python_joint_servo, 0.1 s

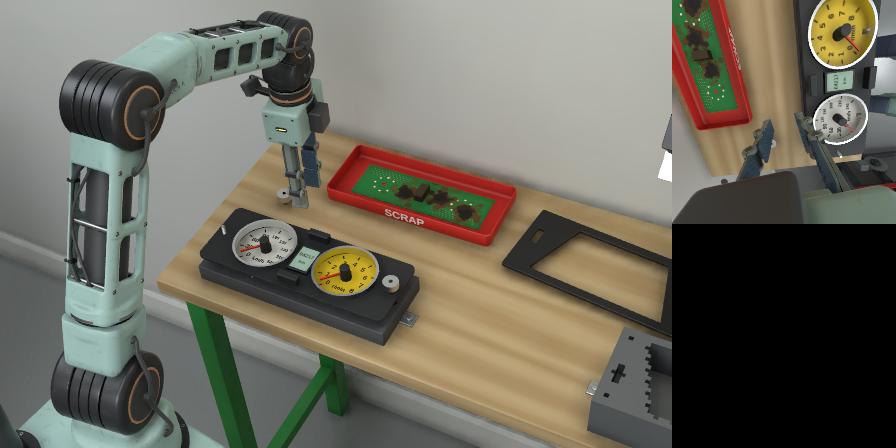R joints -14 21 -8 95 2 65 81, 513 66 73, -1 -1 -100, -97 -26 1, 40. Torso joints 256. Base. Camera -358 -755 1163, 53 47 -70, 59 -80 -9
arm.servo_j([-0.248, 0.366, -0.136, 1.658, 0.042, 1.130, 1.413])
arm.gripper.move(0.040)
torso.move(0.256)
base.move(0.000, 0.000, 0.000)

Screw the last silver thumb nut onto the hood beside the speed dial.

arm.servo_j([-0.283, 0.432, -0.088, 1.592, 0.033, 1.121, 1.342])
